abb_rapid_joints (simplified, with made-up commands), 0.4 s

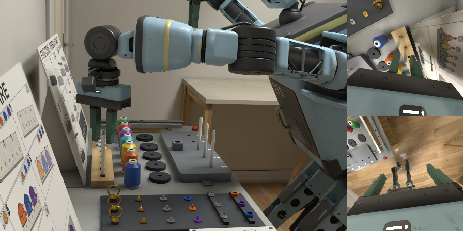R joints 160 35 -90 100 -52 105 -109, 406 -148 336, 0 0 -100, 0 -100 0, 110. L joints 131 37 -108 50 -75 89 -108, 651 402 95, -1 0 -100, 88 -48 -1, 26. Torso joints 383. Base. Camera 573 1288 383, -8 -96 -25, -100 7 7
T_ROB_R: MoveAbsJ [159.7,34.5,-90.4,100.2,-51.7,105.3,-109.0], v10, fine, tool0;
T_ROB_R: g_MoveTo 110.0;
T_ROB_L: MoveAbsJ [131.3,37.5,-108.5,50.1,-75.3,88.7,-107.9], v10, fine, tool0;
T_ROB_L: g_MoveTo 26.1;
Set_torso [382.8];
Set_base [0.0,0.0,0.0];

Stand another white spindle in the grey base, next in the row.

T_ROB_L: MoveAbsJ [129.7,37.9,-108.4,50.8,-75.7,86.9,-107.6], v50, fine, tool0;
Set_base [0.0,-0.2,0.0];
